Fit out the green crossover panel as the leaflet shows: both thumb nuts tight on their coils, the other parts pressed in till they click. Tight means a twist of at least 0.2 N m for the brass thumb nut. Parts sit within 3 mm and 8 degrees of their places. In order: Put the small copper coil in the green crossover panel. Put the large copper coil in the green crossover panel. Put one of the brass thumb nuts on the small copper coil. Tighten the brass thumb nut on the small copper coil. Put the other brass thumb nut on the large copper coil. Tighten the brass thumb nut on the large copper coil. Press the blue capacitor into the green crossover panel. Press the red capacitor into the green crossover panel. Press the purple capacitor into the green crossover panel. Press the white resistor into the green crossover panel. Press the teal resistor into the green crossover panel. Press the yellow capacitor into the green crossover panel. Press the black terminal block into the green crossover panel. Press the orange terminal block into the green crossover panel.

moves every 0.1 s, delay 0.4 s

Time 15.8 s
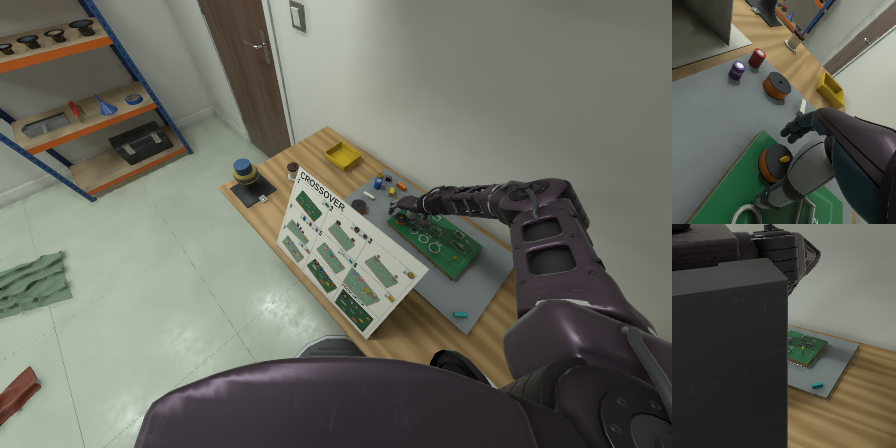C558 R559665359500600500432500573070t513498604i520580605m506580605r492534555l482533548e582573299

R499479499
hold
hold
hold
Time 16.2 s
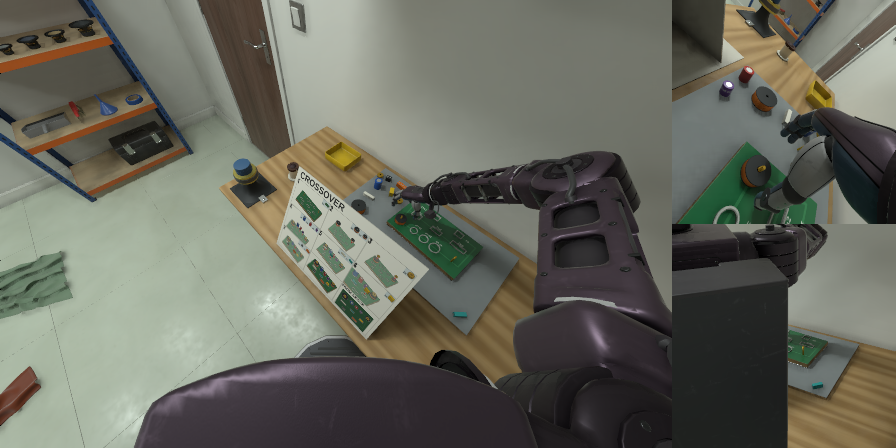C558 R559652358500600500432500573070t513498604i520580605m506580605r492534555l482533550e586560299

B501501501
B506505511
B516513528
B526522545
B533528556
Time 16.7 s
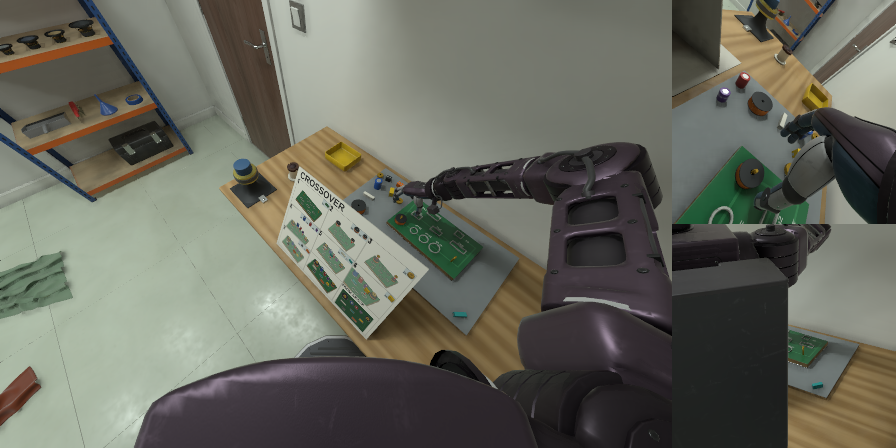C558 R559650358500600500432500573070t513498604i520580605m506580605r492534555l482533550e587559298

B533529557
B528525549
B518516532
B507506513
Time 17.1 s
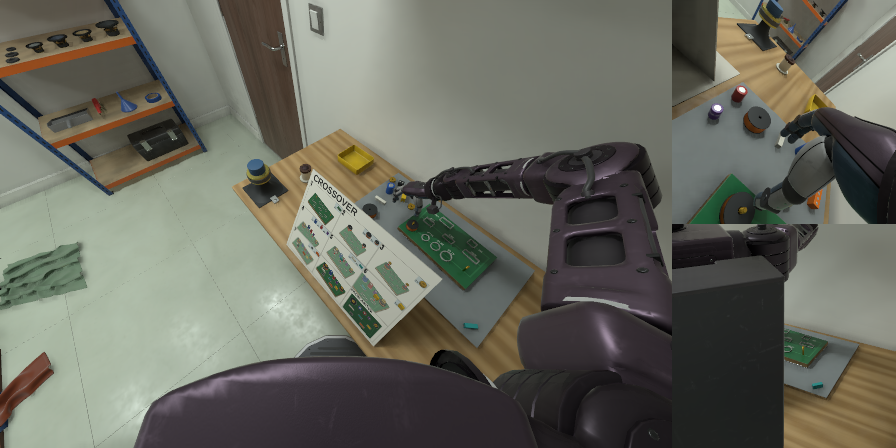C557 R558650359500600500432499573070t513498604i520580605m506580605r492534555l482533550e582559303

hold
hold
hold
hold
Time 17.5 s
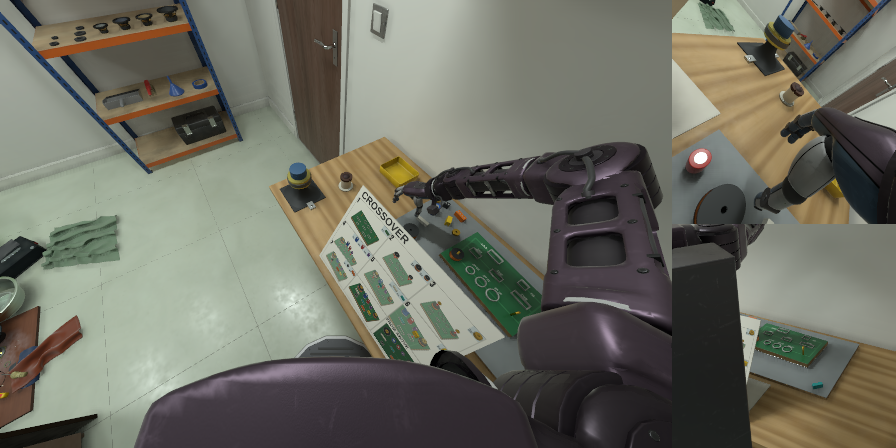C558 R560650357501600500432501573070t513498604i520581605m506580605r492534555l482533550e589558296

hold
hold
hold
hold
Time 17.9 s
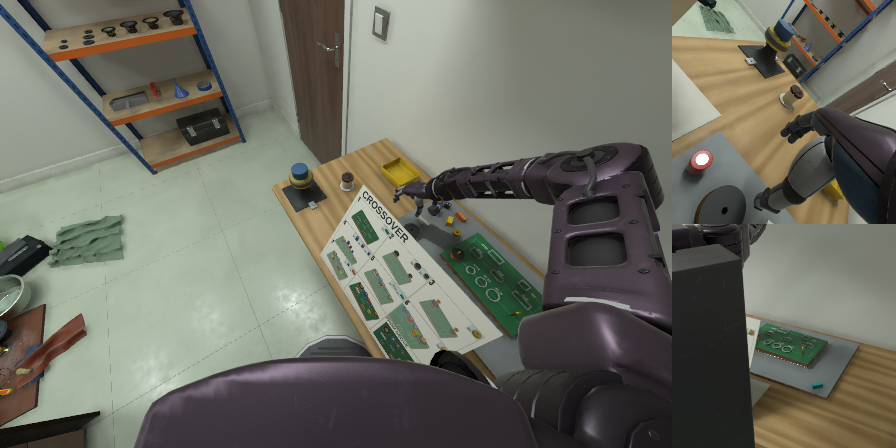C558 R559650359500600500432500573070t513498604i520581605m506580605r492534555l482533550e586559299

hold
hold
R505499493500501500500
R513501485500502500500
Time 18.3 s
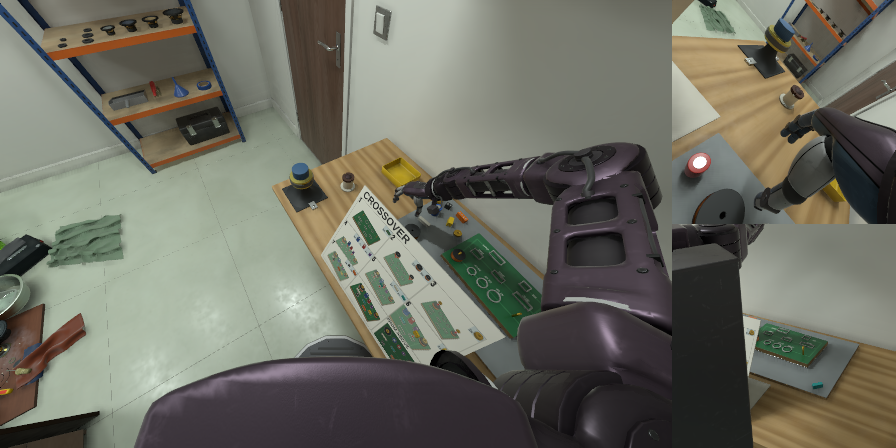C558 R559650358500600500432500573070t513498604i520581605m506580605r492534555l482533550e587559298

R521508478500502500500
R523516476500503500500
R518521481
R510520489
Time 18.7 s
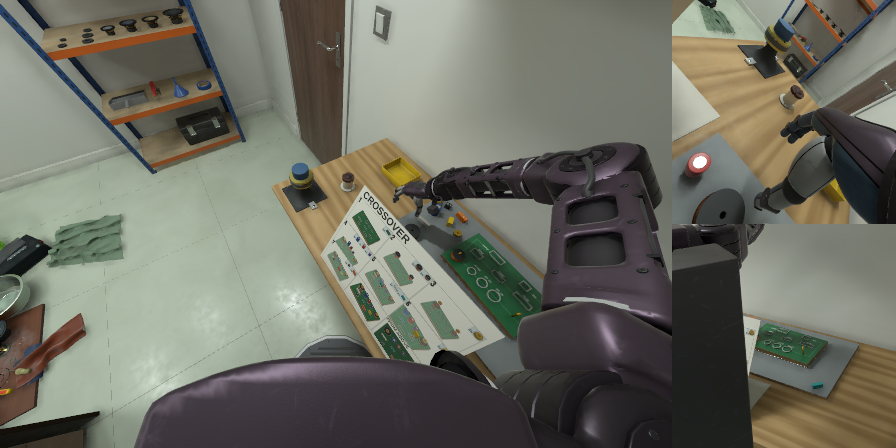C558 R560650357500600500432500573070t513498604i520581605m506580605r492534555l482533550e589558296

R503513495
hold
hold
hold
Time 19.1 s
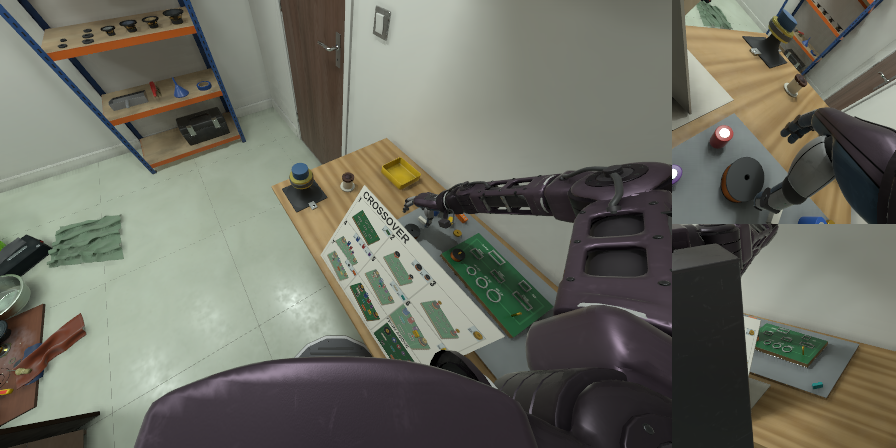C558 R568656350500600500435500576070t513498604i520581605m506580605r492534555l482533550e594563291

R498505498
R498512498
R497519497
R497521497
R497521497
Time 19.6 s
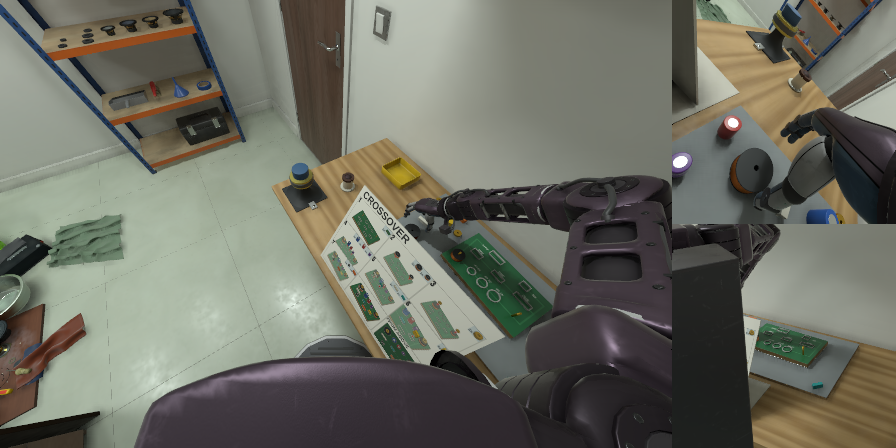C558 R568659349500600500434500576070t513498604i520581605m506580605r492534555l482533550e594565291

R499519498
R499515499
R499512499
hold
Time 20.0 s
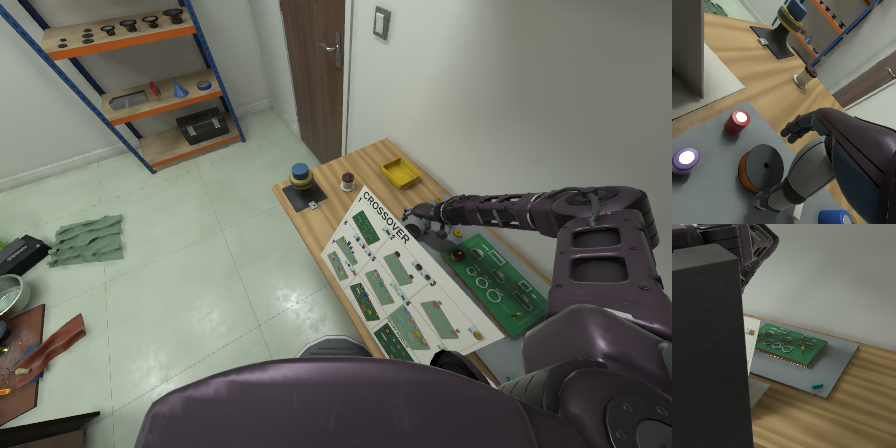C558 R568666348500600500434500575070t513498604i520581605m506580605r492534555l482533550e592573290

hold
hold
hold
Rt500507501i500495500m500495500
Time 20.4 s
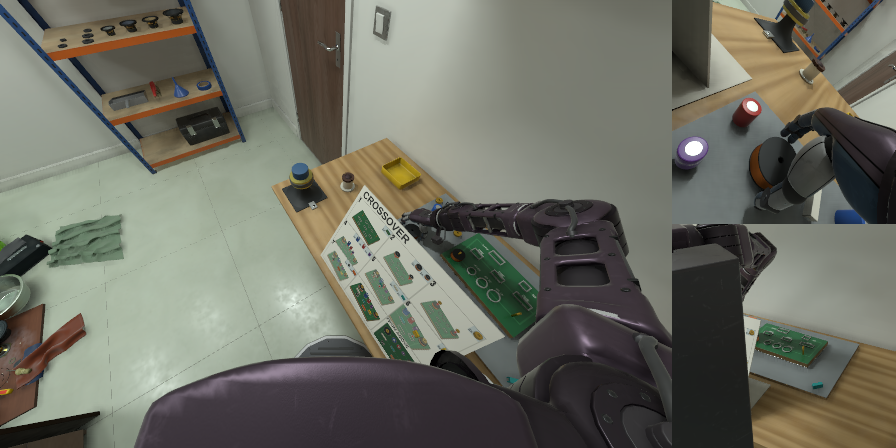C558 R568672348500600500434500575070t513498604i520581605m506580605r492534555l482533550e591578290

hold
Rt500507500i500495500
Rt500504500i500495500m500495500
Rt500503500i500495500m500495500
Rt500504500i500495500m500495500
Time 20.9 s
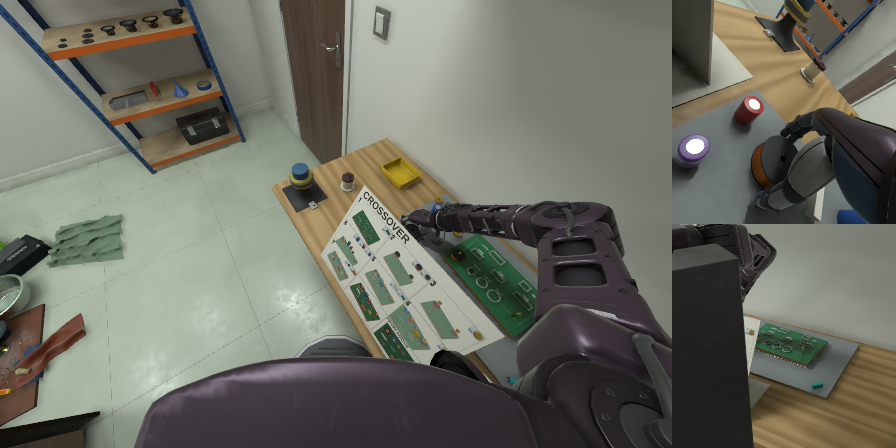C558 R568672348500600500434500575062t513502605i520577605m506577605r492534555l482533550e591577290

Rt500504500i500495500m500495500
Rt500499500i500499500m500499500
R499500499t500506500i500497500m500497499r500500499l500500499
Rt500514499i499494500m500494499r500500497l500500498
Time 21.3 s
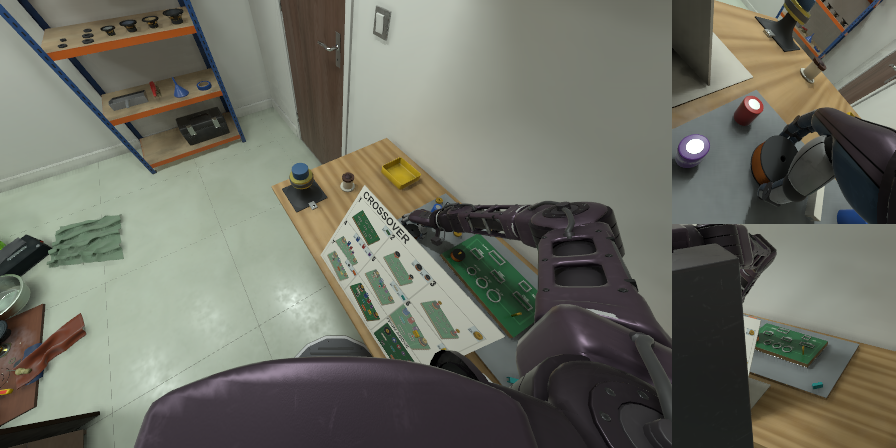C558 R568672348500600500434500576052t513507605i520571605m506572606r492534555l482533550e591577290

Rt501519498i499491499m500491498
Rl500500498
R500494499t501519497i499489499m500489498r500500498l501500498
R501483497r500500498
R507472491500501500500r500500498l500500498
R515466480500502500500t501519498r500500498l500500498
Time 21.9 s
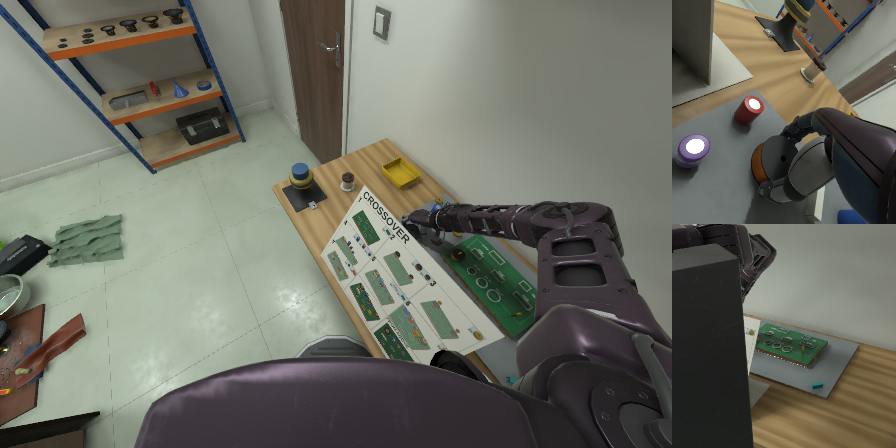C558 R568672348500600500434500576050t513508605i520570605m505571605r492534553l482533548e591578290

R524465469
R531468461500503500500r499500498l500500498
R535474456500503500500
R537480454500503500500
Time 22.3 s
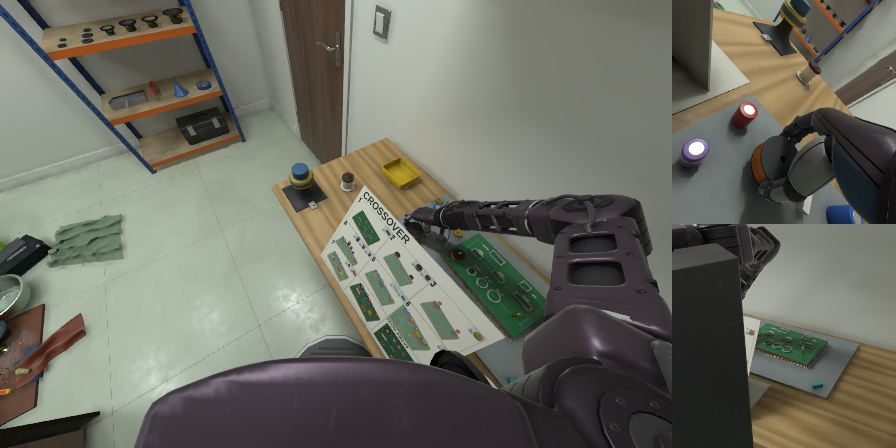C558 R570664345500600500435500576050t513508604i520570605m505570605r492533551l482533546e597569287

R536485453499503500500i499491499m500491498r500501499l500501499
R536488453499503500500
R537491452499503501500
R538494452500503500500
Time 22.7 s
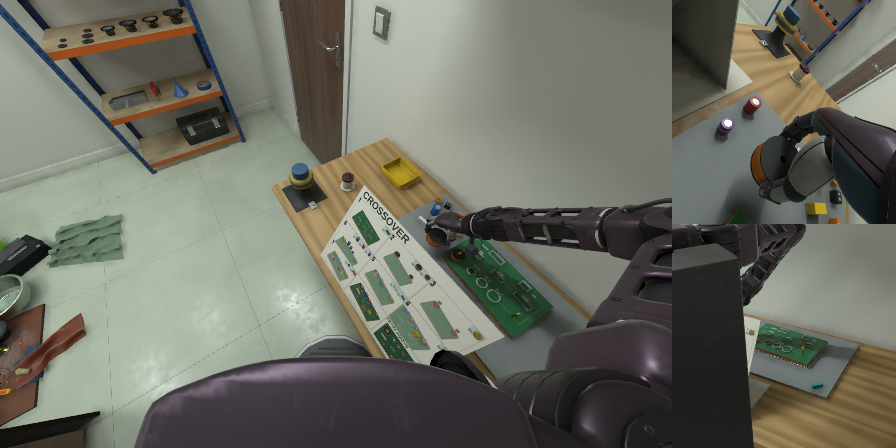C558 R583654329500600501438500579050t513508605i520569605m505570605r492533549l482533544e609558272

R538496452500503500500r500501499l500501499
R538497452500504500500
R538499453499504500500
R538501453499504500500
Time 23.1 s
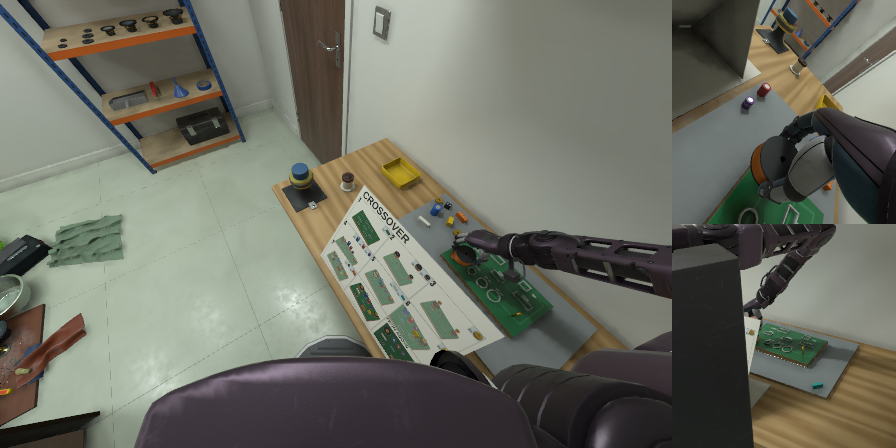C558 R598651312500600500442500581050t513508605i520569605m505570605r492534548l482534544e617557251

R536503455499503500500e500494475
R533505459500503500500e501485494
R527509468500502499500e502489506
R519511479e501498509
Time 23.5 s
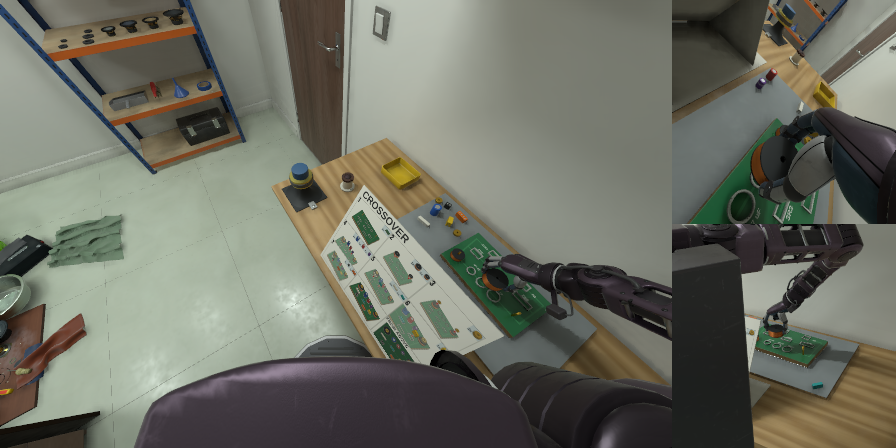C558 R613651294500600500446500584050t513508605i520570605m505570605r492535547l482535543e618560230

R510510488
hold
hold
hold
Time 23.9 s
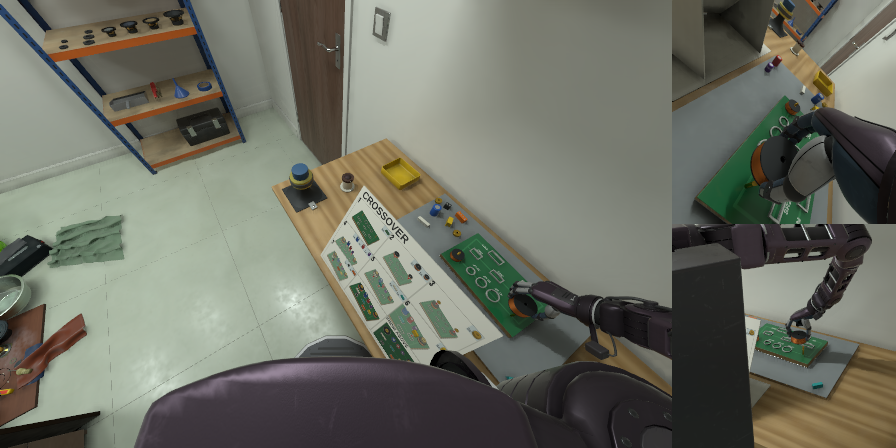C558 R624654280500600500448499586050t513508605i520569605m505570605r492535547l482535543e618557229

hold
hold
hold
hold
hold
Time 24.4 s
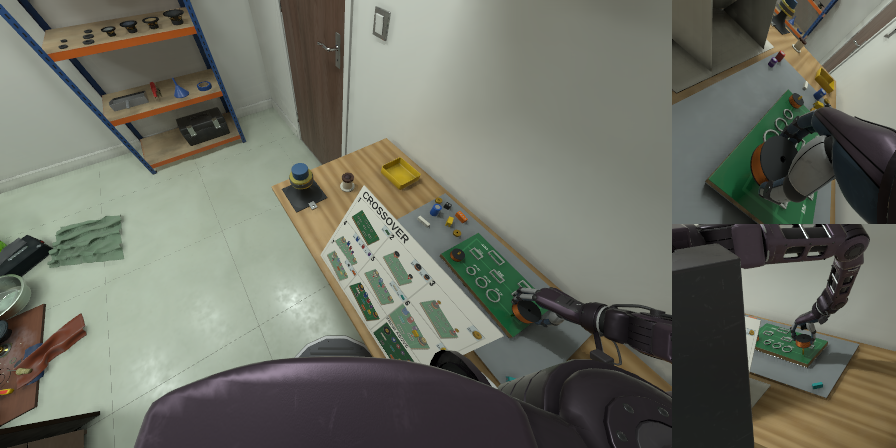C558 R625656279500600500448500586050t513508605i520569605m505570605r492535547l482535543e618557230

R498500501
R498502501
R498505501500501500500
R499507500
R499510499
R499512500
R499513500
R499513500
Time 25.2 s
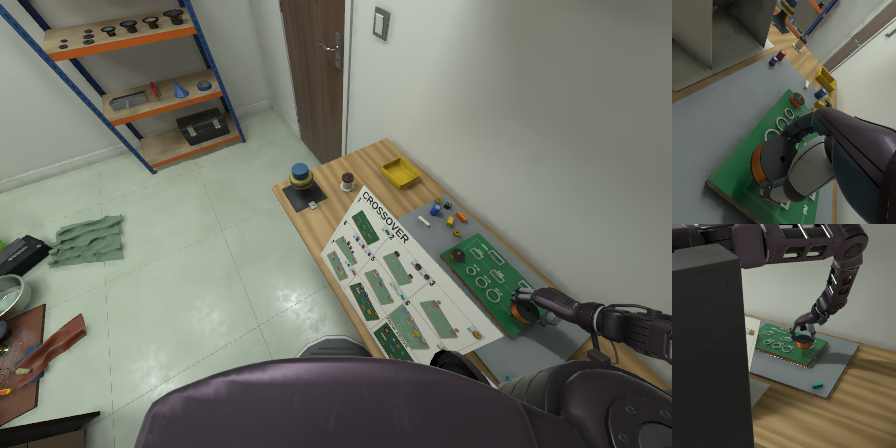C558 R625658279500600500449500586050t513508605i520569605m505570605r492535547l482535543e618558233

R499512500e498510517
R499511500e498511513
R498509500e498510509
R498506500
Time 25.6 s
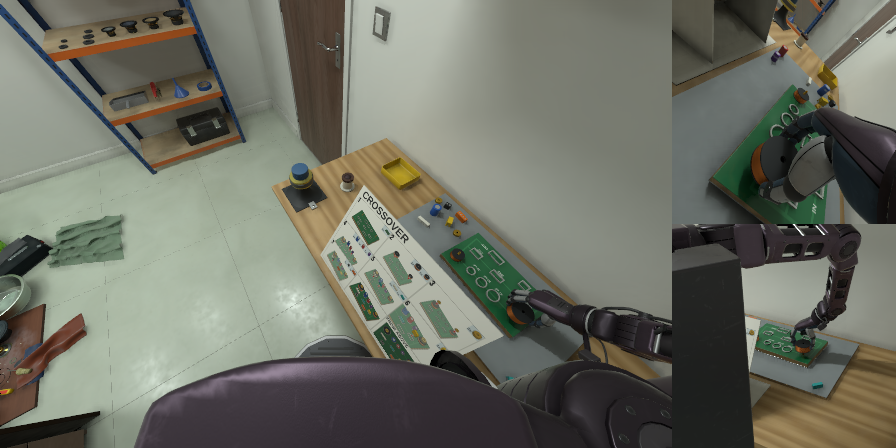C558 R625663279500600500449500586050t513507605i520569605m505570605r492535547l482535543e618560240

R498503500
hold
hold
R499501500t502515499i499493500m500494500r500501500
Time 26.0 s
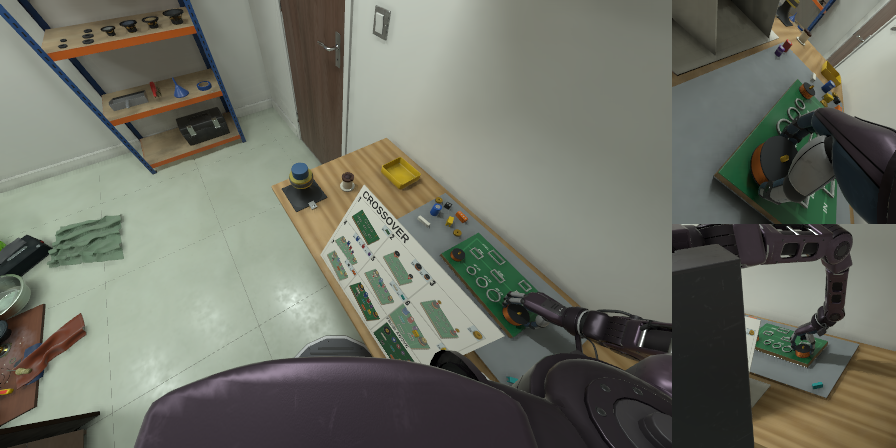C558 R625667279500600500449500586050t513507605i520569605m505570605r492535547l482535543e617563244

Rt500505500i500498500m500498500
Rt500499500i500501500m500501500r500499500
Rt500497500i500503500m500503500r500499500
R499501500t500495500i500505500m500505500
Rt500493500i500509500m500508500r500500503l500499503
Rt500495500i500507500m500506500r500499503
Rt500498500i500504500r500499506l501498505
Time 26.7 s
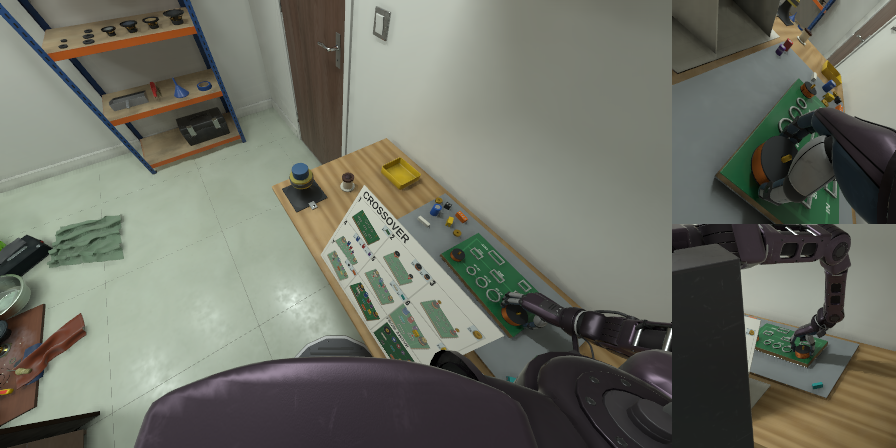C558 R625668279500600500449500586052t512506605i520570605m505571605r492535547l482535543e617564245

R499498500l500500503
R499489501
R498480505r500500503l500500501
R494473519500501500500l501499502
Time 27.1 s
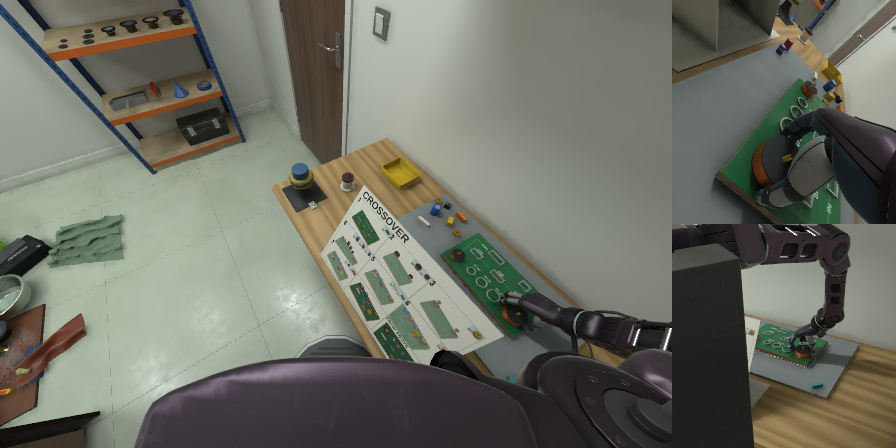C558 R625668279500600500449500586067t512499605i520579605m505578605r492534550l482534545e617564245

R490472533500502500500
R488476547500506500500l500500501
R487482553500510500500l500500501
R485488557500515500500
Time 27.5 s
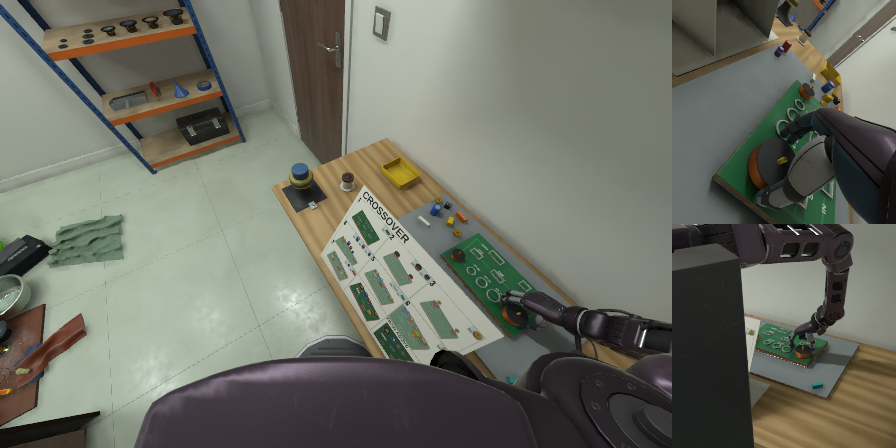C558 R625663280500600500449500586066t512500605i520579605m505578605r492533554l482534548e618560239

R484491558500519500500
R484494556500523500500
R484496554500525500500
R487496543501522500500
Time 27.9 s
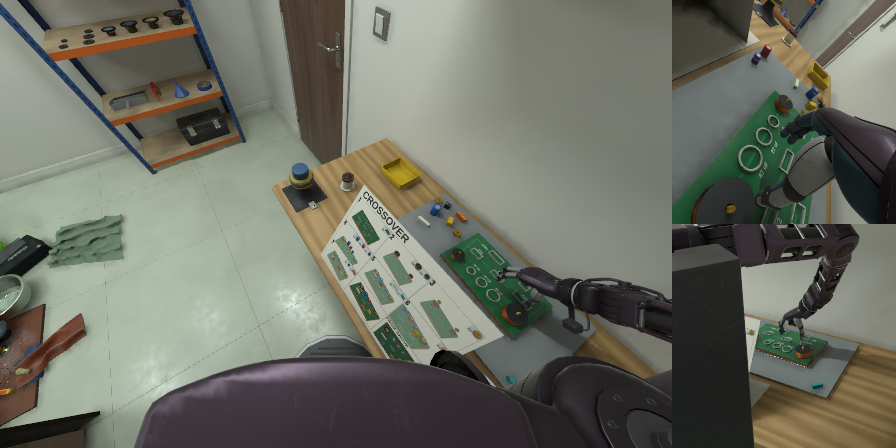C558 R621655298500600500457500590066t512500605i520579605m505578605r492533555l482533550e618559242

R492497530501517500500
R496499517500512500500
R496500513500510500500
R495500512500510499500
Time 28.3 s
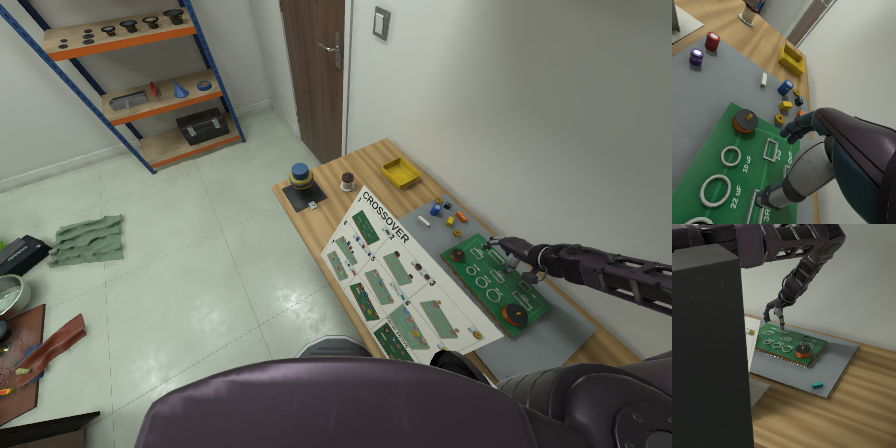C558 R615654319500600500485500599066t512500605i520579605m505578605r492533555l482533550e616558256

R494500514500511499500e496504510
R495500514499511500500
R494502522500516500500
R492504534500526500500e485511529
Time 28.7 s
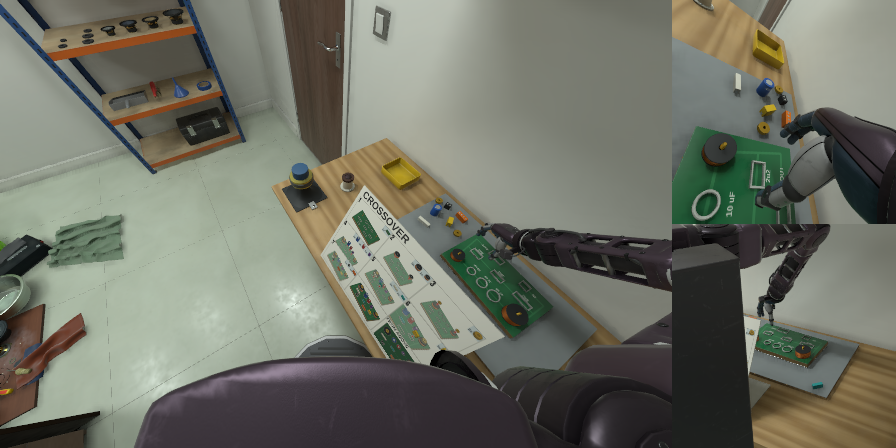C558 R613654326499600500502500600066t512500605i520579605m505578605r492533555l482533550e613557263

R489508539500532500500e481520532
R489511536500532500500e478523532
R491514527500525499500e479524526
R494515518500518499500e483524517
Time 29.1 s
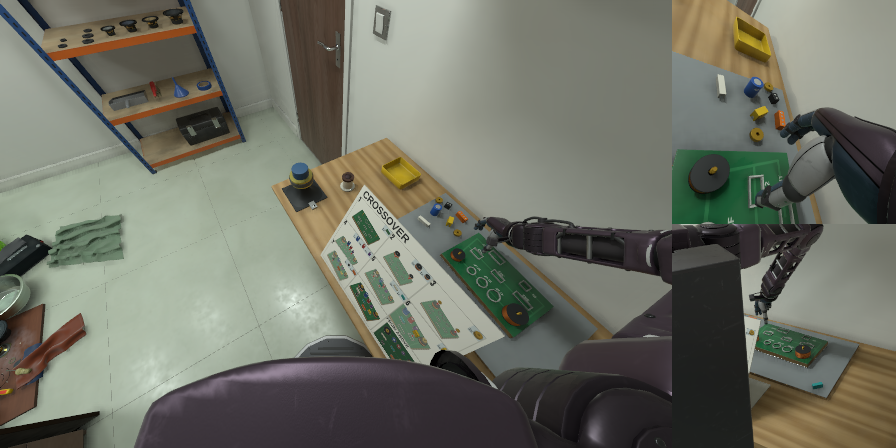C558 R612654334500600500521500598066t512500605i520579605m505578605r492533555l482533550e610559271

R497512509500510500500
R499506503501504500500
R499501500
hold
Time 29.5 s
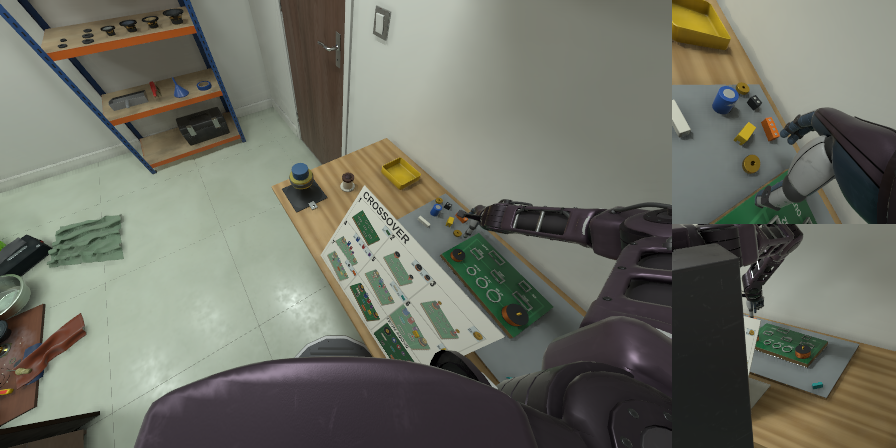C558 R608659346500600499556501583066t512500605i520579605m505578605r492533555l482533550e603568280

hold
hold
hold
hold
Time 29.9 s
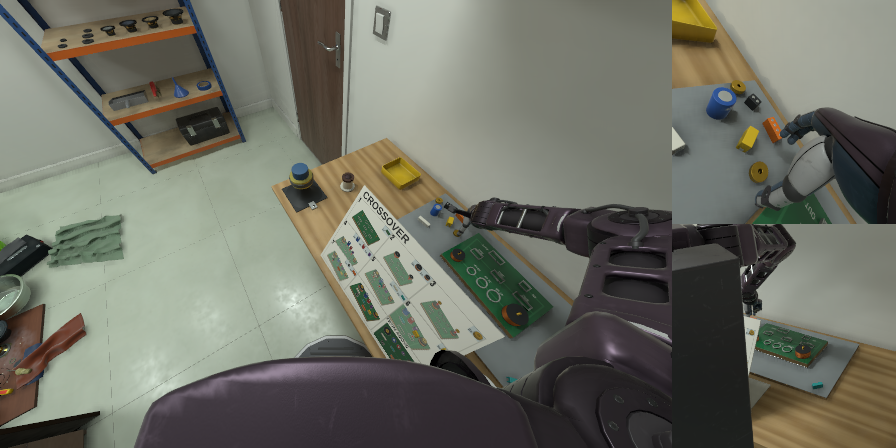C558 R608662348500600500561500580066t512500605i520579605m505578605r492533555l482533550e601570281

R500499498
hold
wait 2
R498507499t500506500i500493500m500493500
R498516499t500511500i500488500m500488500
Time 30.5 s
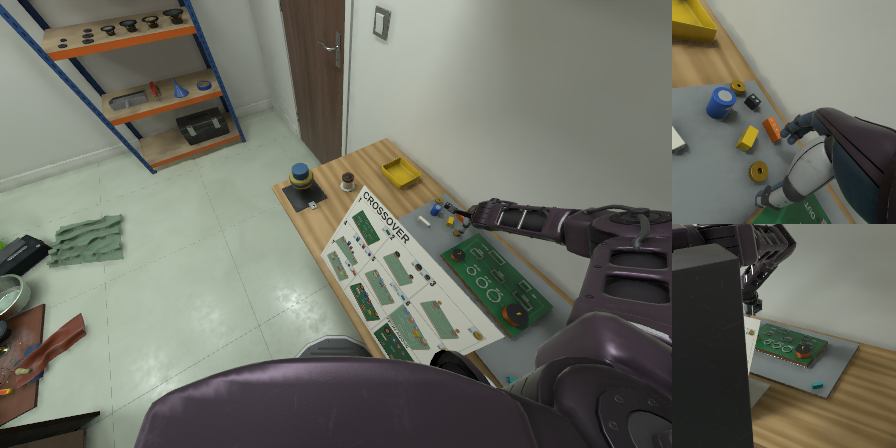C558 R608662348500600500560500580066t512500605i520579605m505578605r492533555l482533550e602570281

R499523499t500511500i500488500m500488500
R499524499t500503500i500499500m500499500
R499521499t501515498i499493499m500493498r500500498l500500499
R499515499t500503500i500498500m500498500r499500500l500499500
R499508499t500501500i500498500m500498500l500499500
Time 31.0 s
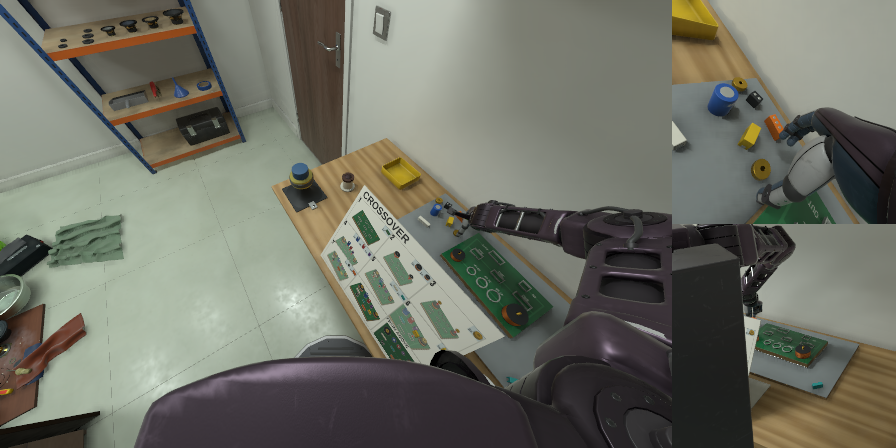C558 R608665347500600500560500580051t512507605i520571605m505570605r492533555l482533550e600574282

Rt500497500i500500501m500501501r500500501l500500501
R499500499
Ri500499500
hold
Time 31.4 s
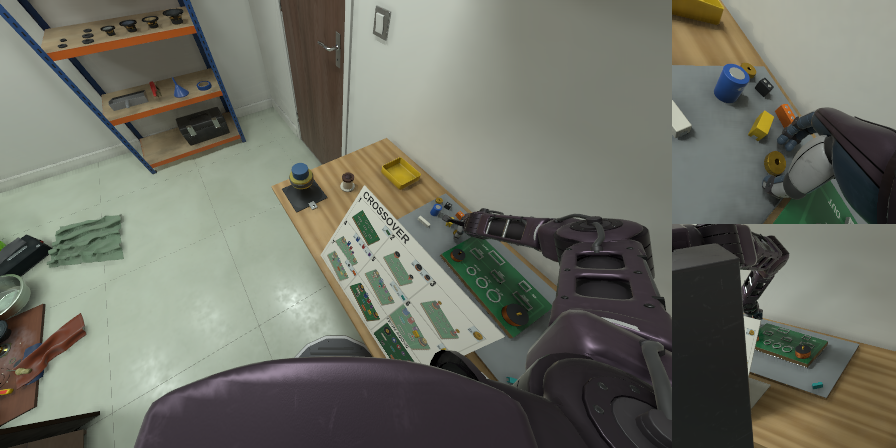C558 R608673347500600500560500580036t513516604i520565605m505565605r492533555l482533550e596579283

Rt500505500i500494499m500495500
Rt500504500
Rt500504500i500495500m500495500
Rt500503500i500496500m500495500
Rt500503500i500496500m500495500
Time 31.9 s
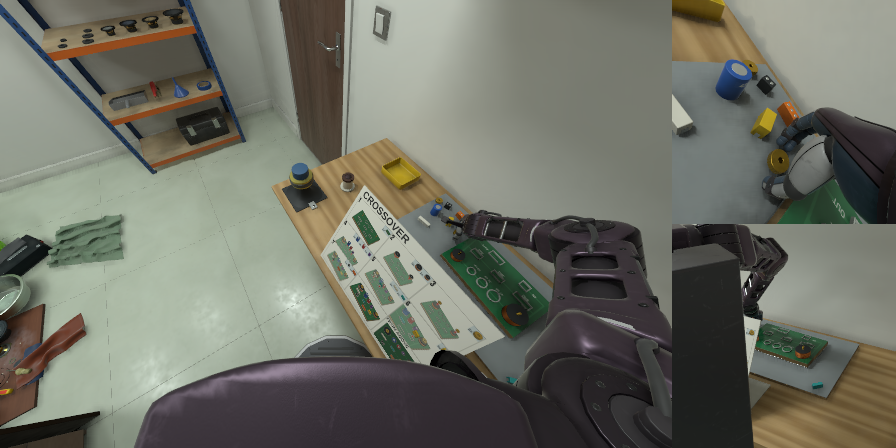C558 R608674347500600500560500580039t513514604i520565605m505566605r492533555l482533551e596579283

Rt500503500i500495500m500495500
Rt500503500i500496500m500495500
Rt500503500i500496500m500495500
Rt500499500i500495500m500497500
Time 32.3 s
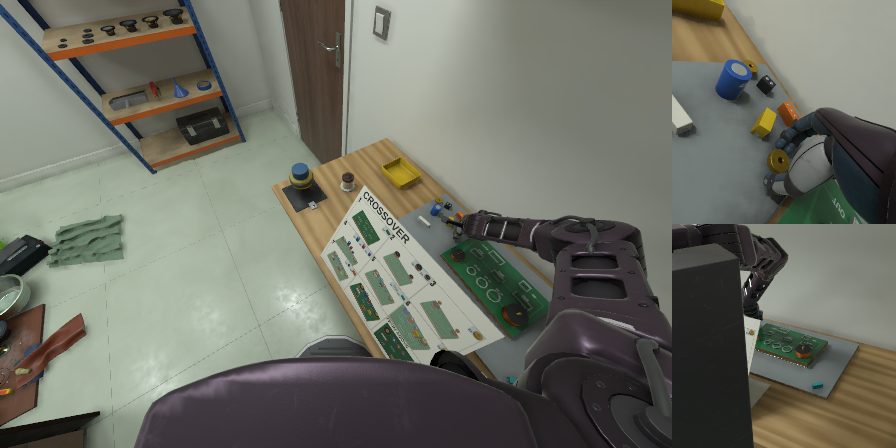C558 R608674347500600500560500580028t513518604i520558605m505559605r492533555l482533551e596579283

Rt500505499i500498499m500498499l500500499
Rt501513497i499496498m500495497r500500498l501500498
Rt501520494i499494497m499493496
R499496499t501518495r500500497l501500498
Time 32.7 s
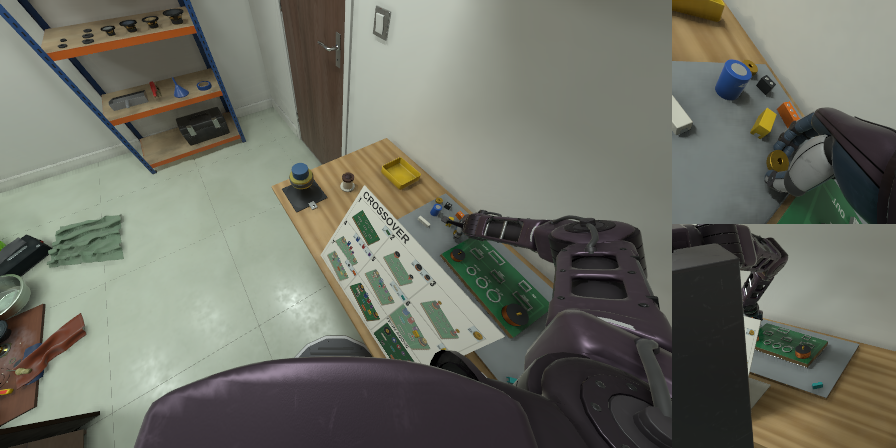C558 R608673347500600500560500580022t513520604i520554605m505555606r492533555l482533551e596579283

R499489499i499492498m499492497l501500498
R499483500i499491498m500491497r500500498
R499479500r500500498l500500498
R499482499r500500498l500500498
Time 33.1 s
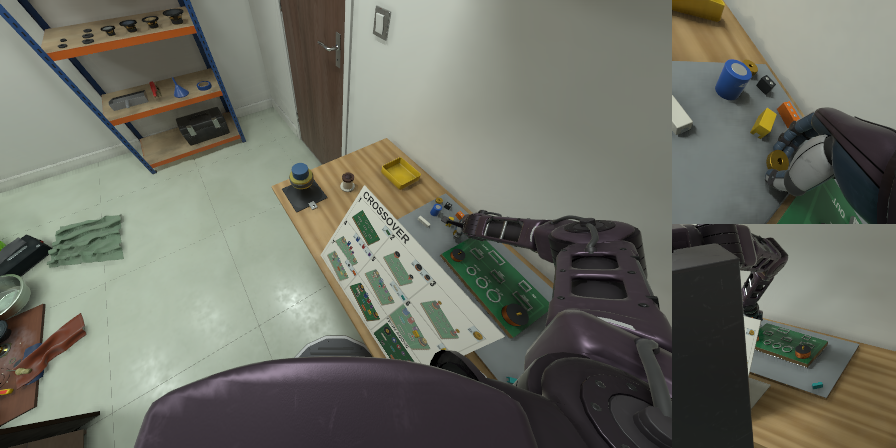C558 R608674347500600500560500580019t513522604i520554605m505554605r492533554l483533549e596579283

R499489499
R499496499r500500498l500500498
hold
hold
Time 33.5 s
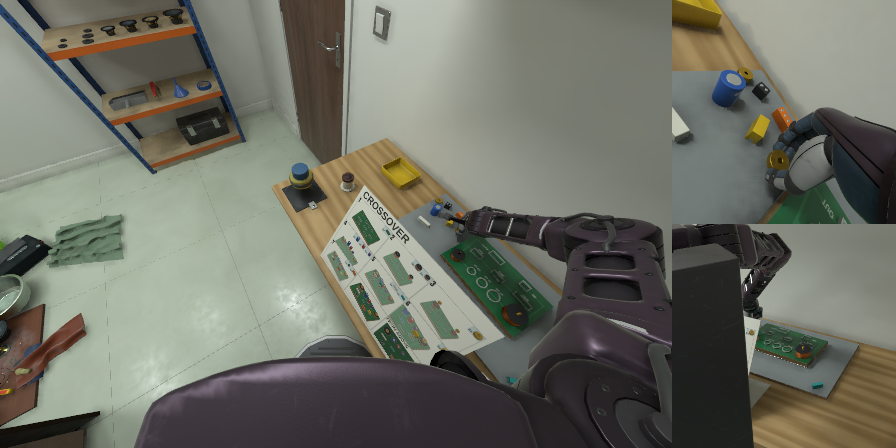C558 R608667348500600500560500580019t513522604i520553605m505554605r492533551l483533547e600574282

Rm500492497r500501498l500501499
hold
Re501498502
R499498499
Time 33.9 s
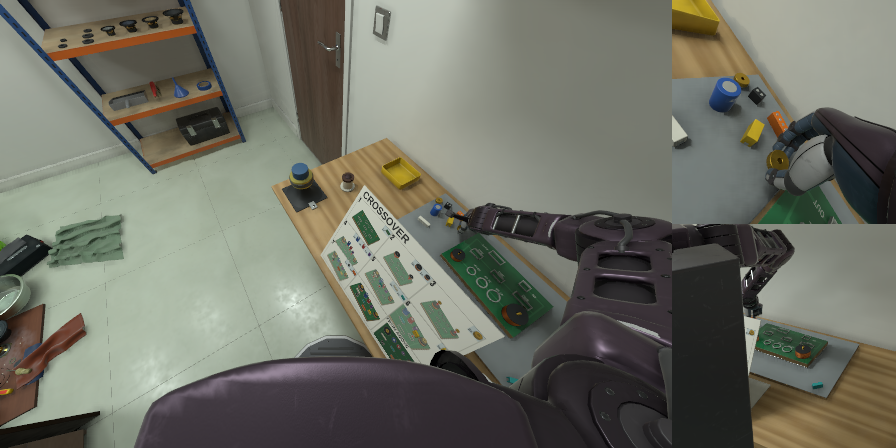C558 R608666347500600500560500580019t513522604i520553605m505554605r492533549l482533544e600574281

Rr499501499l500501499e505502498
Re506504495
Re507507495
Re507506495
Rr500501500e508507494
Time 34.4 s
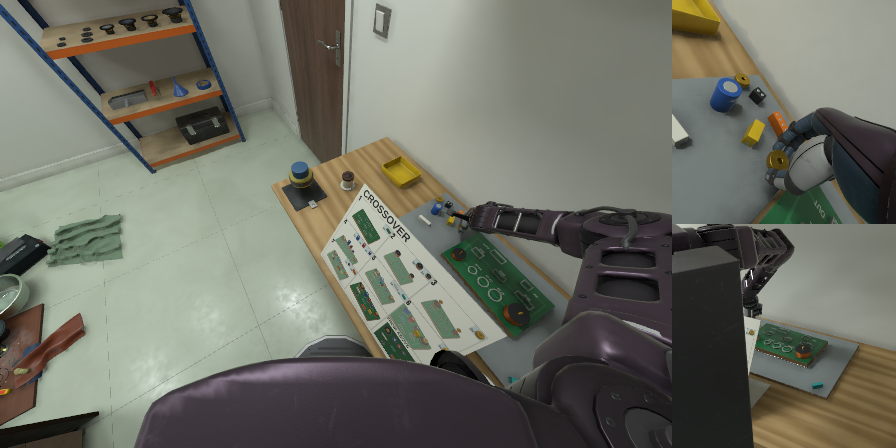C558 R608663347500600500560500580019t513522604i520553605m505554605r492534548l482534544e601571281

Re508509493
Re508510493
Re508510492
Re507511492
